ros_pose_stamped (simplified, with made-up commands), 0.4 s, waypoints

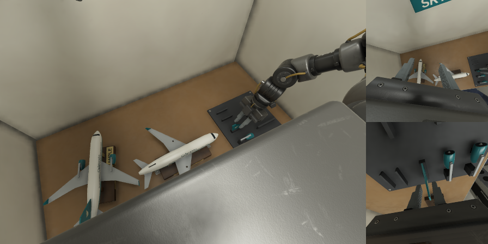R 343 -432 71, -2 40 -91, -100 -3 0, 26. L 485 17 638, 50 5 -87, -37 -89 -26, 62. Base. Head -26 61. Camera 110 -29 766, 44 -21 -87, -44 -90 0
right_pose: {position: {x: 0.3434, y: -0.4316, z: 0.0712}, orientation: {x: -0.703, y: 0.680, z: 0.150, w: 0.142}}
right_gripper: {position: 0.0256}
left_pose: {position: {x: 0.4851, y: 0.0170, z: 0.6377}, orientation: {x: -0.942, y: 0.216, z: -0.245, w: 0.083}}
left_gripper: {position: 0.0619}
base: {forward: 0.0000, left: 0.0000, turn_left: 0.000}
head: {pan: -0.450, tilt: 1.059}

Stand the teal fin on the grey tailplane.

right_pose: {position: {x: 0.3431, y: -0.4318, z: 0.0429}, orientation: {x: -0.704, y: 0.681, z: 0.145, w: 0.143}}
left_pose: {position: {x: 0.4849, y: 0.0174, z: 0.6377}, orientation: {x: -0.942, y: 0.217, z: -0.244, w: 0.079}}
base: {forward: 0.0000, left: 0.0000, turn_left: 0.001}
